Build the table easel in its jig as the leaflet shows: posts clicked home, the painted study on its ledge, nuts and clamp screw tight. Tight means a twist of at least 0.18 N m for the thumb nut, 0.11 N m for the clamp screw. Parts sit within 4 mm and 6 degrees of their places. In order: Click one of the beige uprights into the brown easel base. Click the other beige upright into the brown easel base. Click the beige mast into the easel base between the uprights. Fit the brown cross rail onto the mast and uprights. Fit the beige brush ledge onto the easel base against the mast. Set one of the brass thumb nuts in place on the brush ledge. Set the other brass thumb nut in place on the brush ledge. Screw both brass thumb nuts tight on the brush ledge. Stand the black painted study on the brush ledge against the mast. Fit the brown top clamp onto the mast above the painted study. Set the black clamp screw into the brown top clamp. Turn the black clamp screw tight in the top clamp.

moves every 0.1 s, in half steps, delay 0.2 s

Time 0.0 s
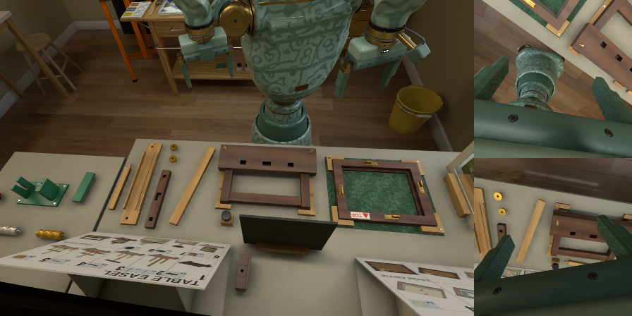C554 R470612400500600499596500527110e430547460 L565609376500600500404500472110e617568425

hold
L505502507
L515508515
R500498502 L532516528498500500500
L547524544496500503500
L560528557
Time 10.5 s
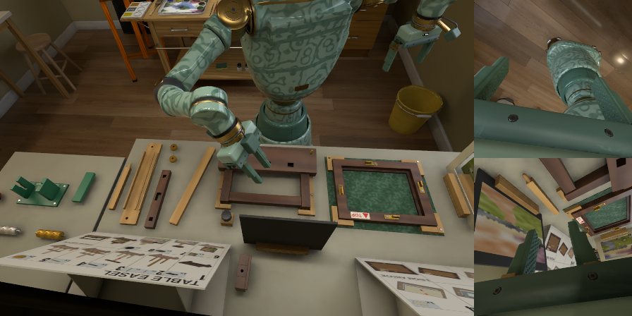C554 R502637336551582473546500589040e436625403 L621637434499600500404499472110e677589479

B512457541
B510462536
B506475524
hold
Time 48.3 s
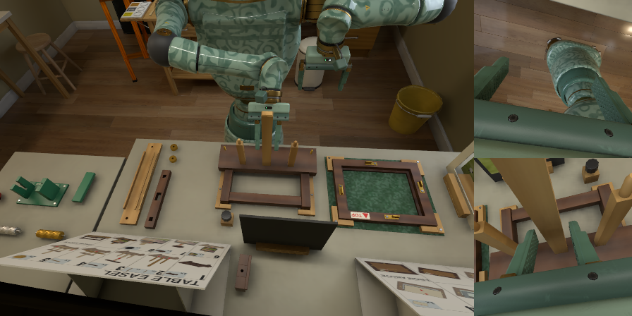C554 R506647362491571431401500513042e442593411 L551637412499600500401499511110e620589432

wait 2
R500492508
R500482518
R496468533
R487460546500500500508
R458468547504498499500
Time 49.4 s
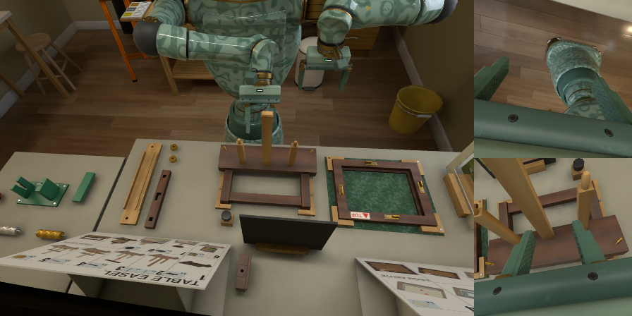C554 R496640373493573432401501511050e427585412 L551637411499600500401499511110e620589432

R385534497
R384538493506502499500
R382540489506502501500
R381542487506502501500
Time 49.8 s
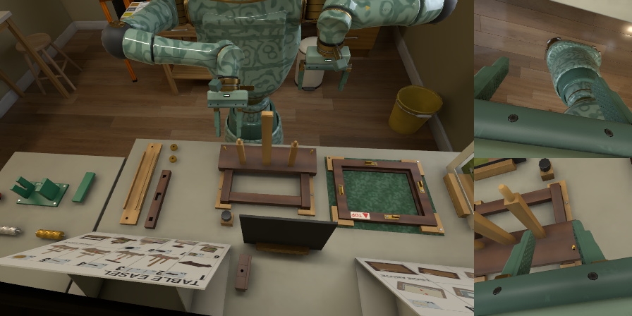C554 R475645373494575435401501511050e409589416 L551637411499600500401499511110e620589432

R387542488506502501500
R389540487506502501500
R391538485506502501500
R393538487506502501500
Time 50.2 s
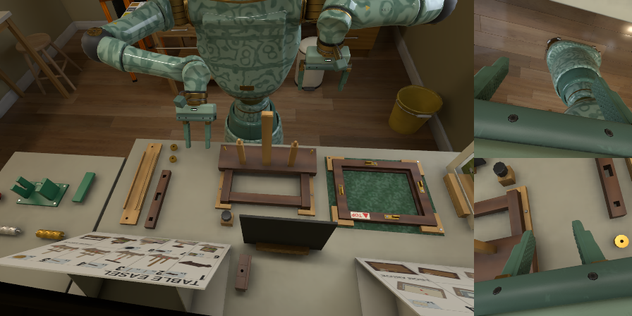C554 R451654371493578438401501512050e388597427 L551637411499600500401499511110e620589432

R402536487506502501500
R423528491504502499500
R448518494504502499500
R475506497
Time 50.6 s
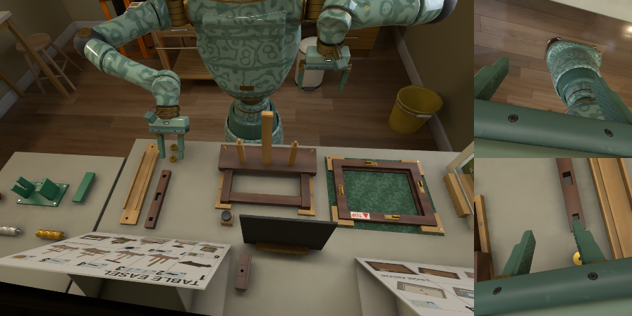C554 R427663367492581442401500513050e373603441 L551637411499600500401499511110e620589432

hold
hold
hold
hold
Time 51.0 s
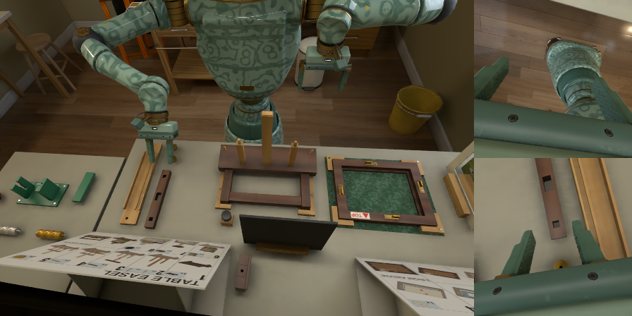C554 R422664367492582443401500514050e372603443 L551637411499600500401499511110e620589432

R498510492
R496524482
R495542473500498500500
R495550466
R495550466
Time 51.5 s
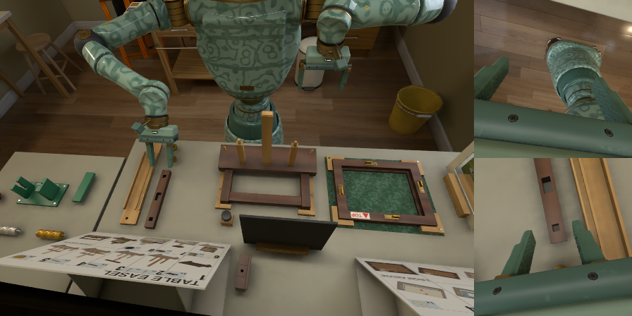C554 R421668364492582443401500514050e373605442 L551637411499600500401499511110e620589432

R496544470
R498532478
R499522486
hold
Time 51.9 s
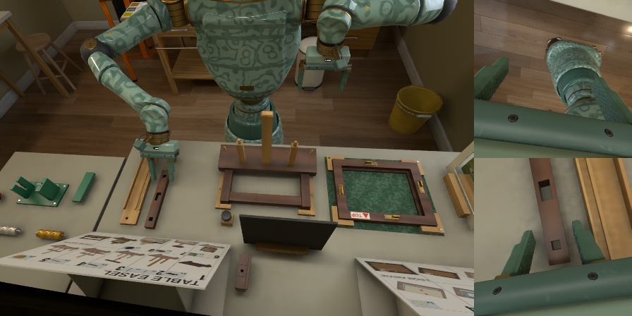C554 R420678358492582443401500513050e376610438 L551637411499600500401499511110e620589432

R500502498
hold
hold
R500500502500500500460
R500500502500500500460
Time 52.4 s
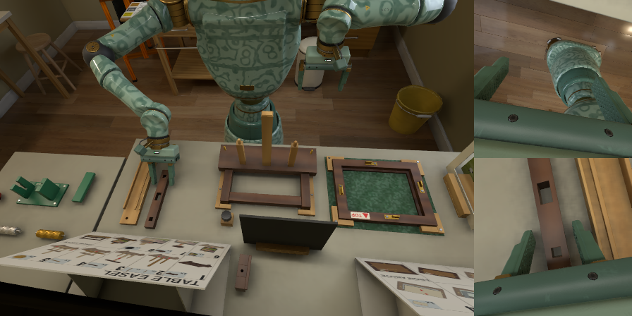C554 R420680356492582443401500513050e378611437 L551637411499600500401499511110e620589432

R500498502500500500460
R500498500500500500490
R500498500500500500490
R500498500500500500490
hold
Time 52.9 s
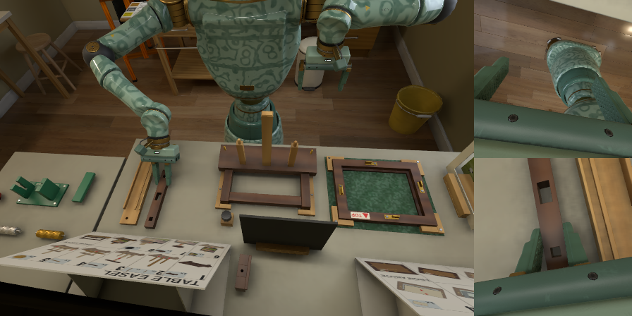C554 R420680356492582443401500513027e378611437 L551637411499600500401499511110e620589432

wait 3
R500490502
R502478500
R507454493500496500500
R517434484504492499500
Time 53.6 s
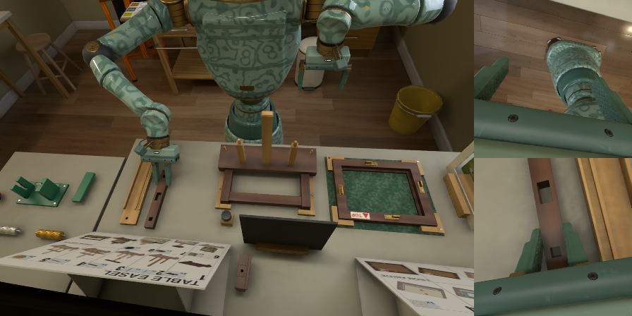C554 R420679356492582443401500513027e377610437 L551637411499600500401499511110e620589432

R530418476508486498500e515450481
R540408467510480498500
R549402468509474496500
R552402473507472496500
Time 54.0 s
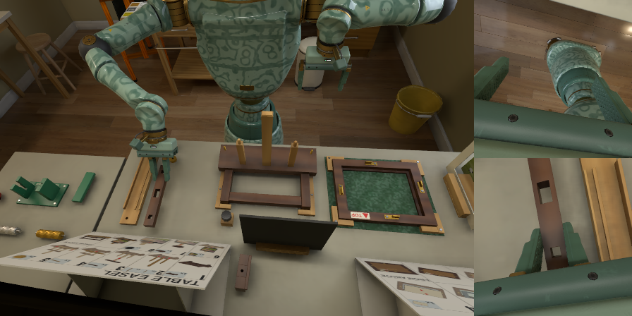C554 R425665352498584446400501506027e380601433 L551637411499600500401499511110e620589432

R557400478507470495500
R560400484507468495500
R561400490505464493500
R564398493505460493500
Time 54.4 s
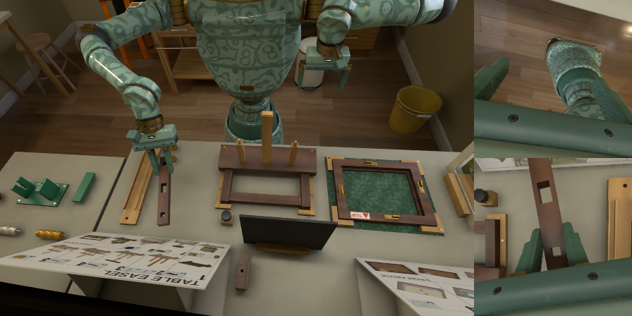C554 R434647347509587451401504488027e384595430 L551637411499600500401499511110e620589432

R567398501504456491500
R573396506502454491500
R574402514500452492500e543464481
R575406518498450492500
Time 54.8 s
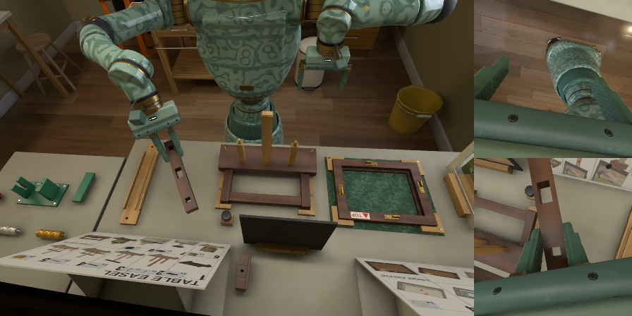C554 R448626346527588460409510460027e392588425 L551637411499600500401499511110e620589432

R580412523498446490500
R583418528498444490500e565500469
R588426533498442490500e578514464
R591438537498440492500e591516467
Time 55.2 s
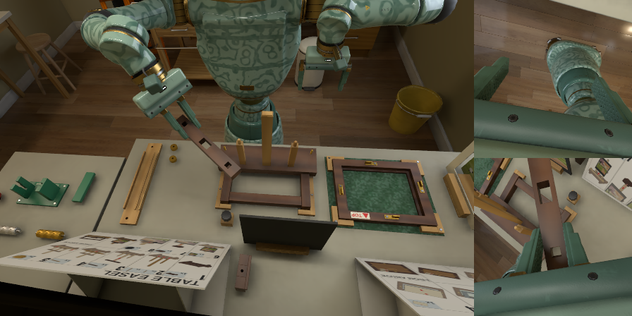C554 R464606349545585473430515430027e402582421 L551637411499600500401499511110e620589432

R594456540498442492500e598512470
R587472540499446494500e600510478
R566486532499460496500e579506486
R543494522500474498500e556504493
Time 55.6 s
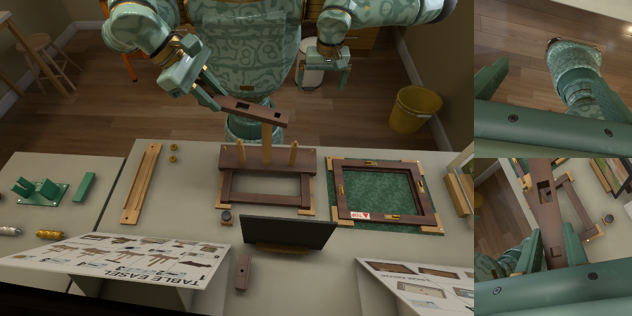C554 R483593356557582494467517407027e420584414 L551637411499600500401499511110e620589432

R519500513500488500500
hold
R500498500
hold
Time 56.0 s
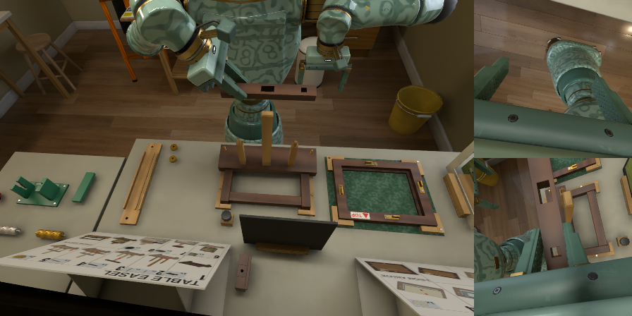C554 R493592361559581507488517402027e433585412 L551637411499600500401499511110e620589432

hold
R500506490
R497512476502500498500e532500498
R498518468e547500499
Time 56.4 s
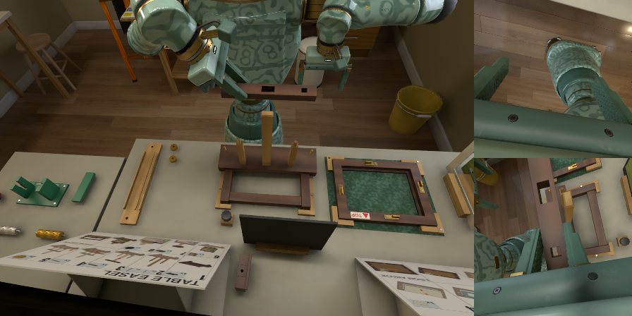C554 R493592361558581507488517402027e434585412 L551637411499600500401499511110e620589432

R500524469500498500500e550498504
R501528485e528518496
R500532500
R499542506
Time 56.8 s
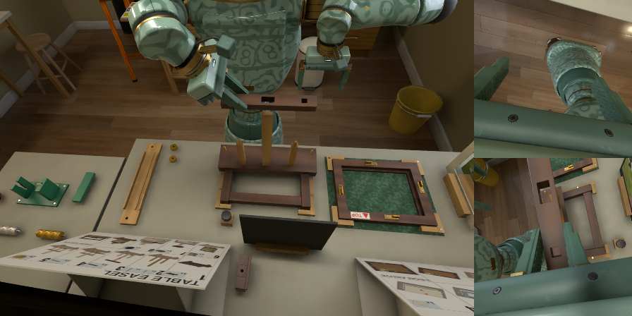C554 R493595355559580508489518402027e441585412 L551637411499600500401499511110e620589432

R500552510
R503570514
R505578515
R504580518502500498500
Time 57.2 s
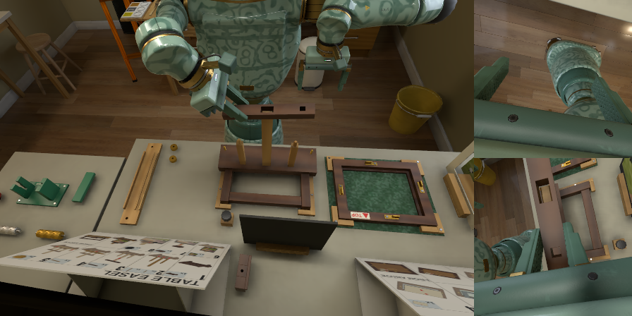C554 R493606356559581507489517402027e437600410 L551637411499600500401499511110e620589432

R504578518
R505564513
R504548511
R504524507
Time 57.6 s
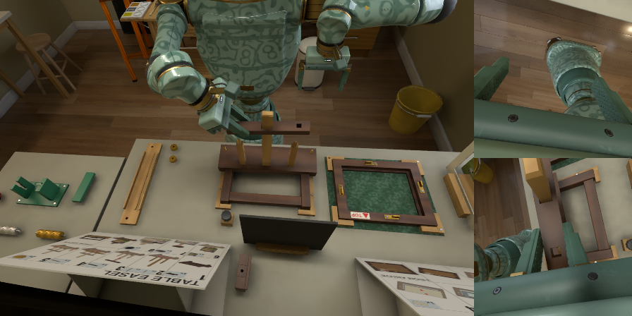C554 R493621358559580508488518402027e433613411 L551637411499600500401499511110e620589432

R503510505
hold
hold
hold
R503504504
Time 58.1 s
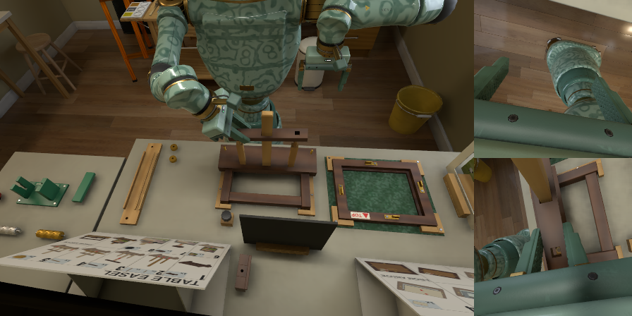C554 R493627360559580508488518402027e432618412 L551637411499600500401499511110e620589432

R503508504
R503512505
R500498502500500500500
R502498502
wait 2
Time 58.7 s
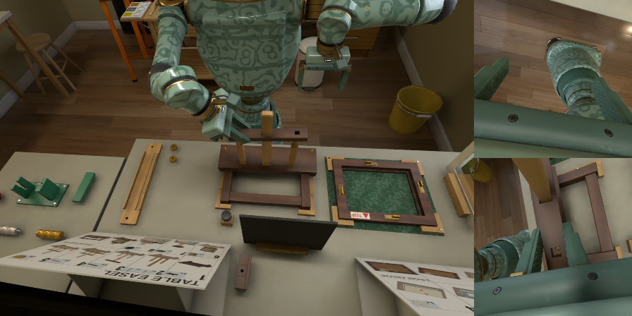C554 R493627360559580508489518402027e432619412 L551637411499600500401499511110e620589432

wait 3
R502496502
hold
hold
R502500502
R503504504
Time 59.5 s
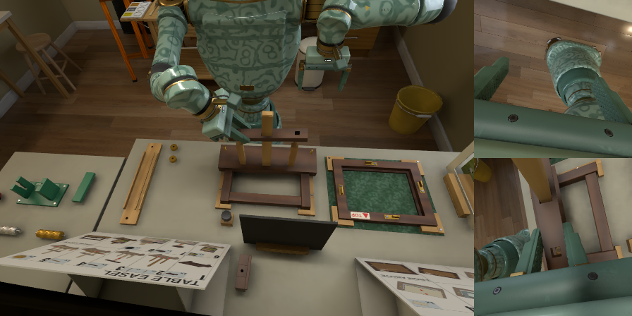C554 R493627360559581508488518402027e432618412 L551637411499600500401499511110e620589432

R503510504
R503510504
R503514504
R502498502
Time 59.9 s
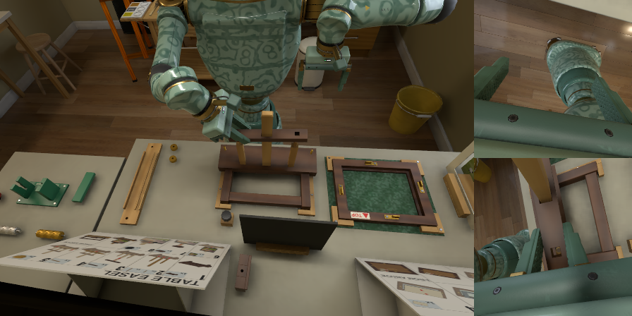C554 R493628360559580507489518402027e432619412 L551637411499600500401499511110e620589432

hold
hold
hold
hold
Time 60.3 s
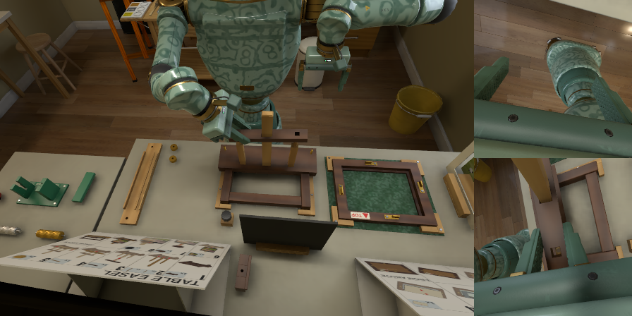C554 R493628360559580508488518402027e432619412 L551637411499600500401499511110e620589432

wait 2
R500496502
hold
R500500502
R500504502
R501508504
R501510504
R501510504
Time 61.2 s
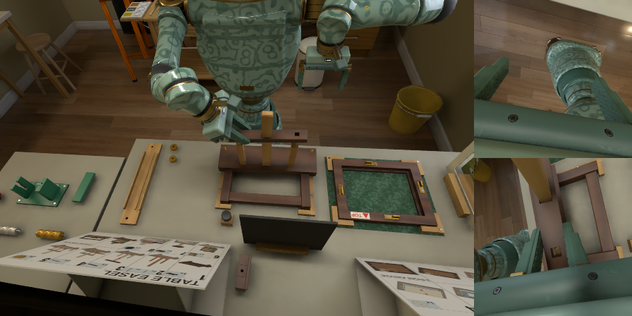C554 R493629360559580508488518402027e432620412 L551637411499600500401499511110e620589432

R501510504
R501510504
R501510504
R501512504
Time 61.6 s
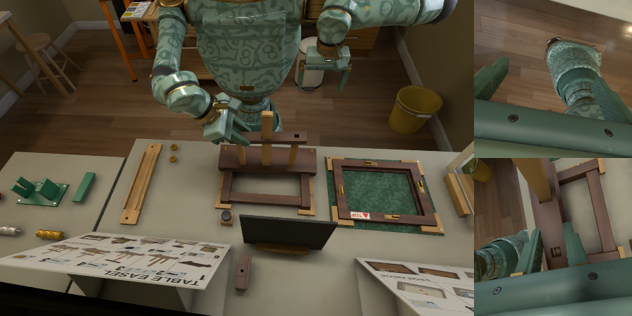C554 R493632360559580507488518402027e432622413 L551637411499600500401499511110e620589432

R501512504
R501510504
R501510504
R501510504
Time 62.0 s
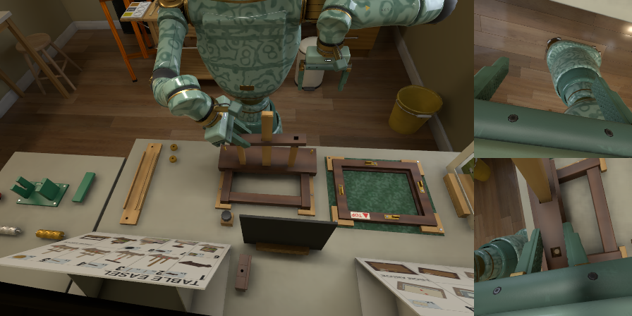C554 R493634361559580508489518402027e432624413 L551637411499600500401499511110e620589432

R501510504
R501510504
R501512504
hold
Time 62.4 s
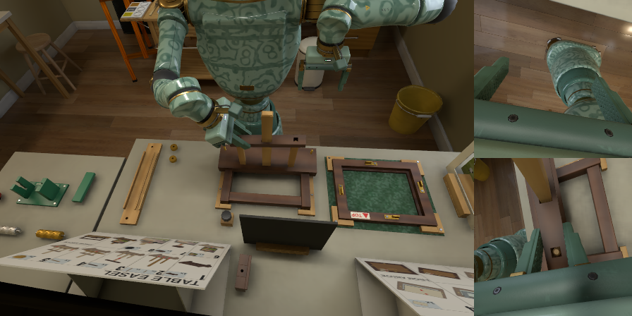C554 R493635361559580507488517402027e432625414 L551637411499600500401499511110e620589432

R500498500
hold
hold
R498498502
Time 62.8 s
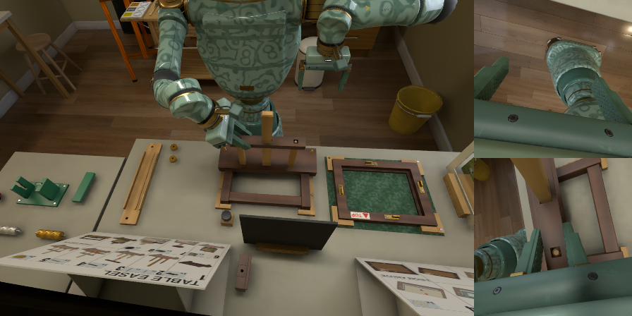C554 R493636361559580508489518402027e432625414 L551637411499600500401499511110e620589432

hold
hold
R500498502500500500519
hold
hold
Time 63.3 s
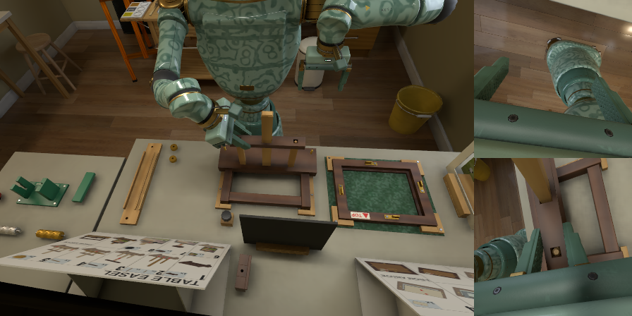C554 R493636361559580508489518402027e431625414 L551637411499600500401499511110e620589432

hold
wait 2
R494492501 L484504501500500500464
R488484500 L466512503
R477466496 L439520502
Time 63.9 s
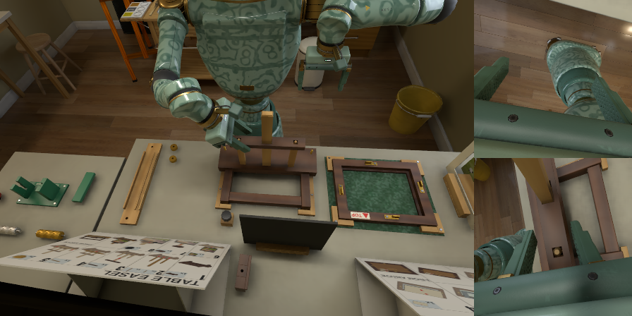C554 R493636361559580508489518402046e431625414 L551637411499600500401499511109e620589431

R471450496502500502500 L417528502500498500500
R471434498503500504500 L404532501498496500500
R478422500503502505500 L400534502496496501500
R488414502 L407532502492498502500
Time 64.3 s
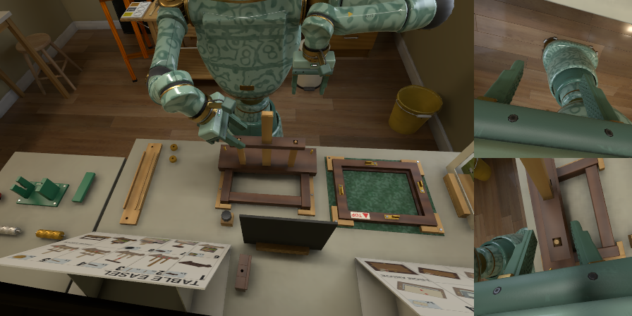C554 R489629360559580508488518402046e429620413 L540641412500600500401500510074e611587421

R498414502 L417530504491498504500
R506424501500498498500 L437522502491498504500
R510434500497498496500 L458514502495500503500
R508450500 L478506502
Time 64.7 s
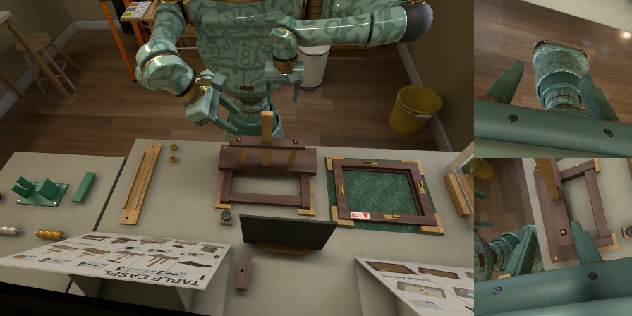C554 R486612360557582509487519403046e428606411 L521648412500600496400500508074e592586407

R504466501498500498500
R502484502
R502494502
hold
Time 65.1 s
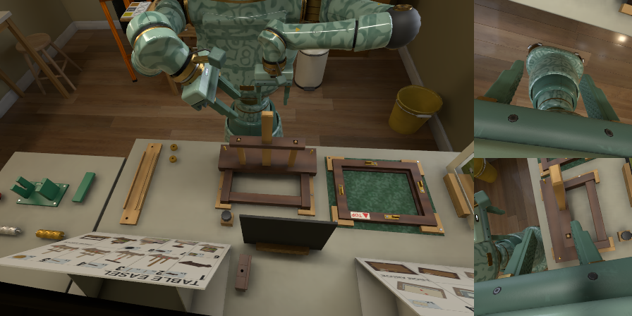C554 R488602360558581508488518402046e431597410 L515650412499600494400499508074e586587404

hold
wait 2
B500497500
B500489500
B500478500
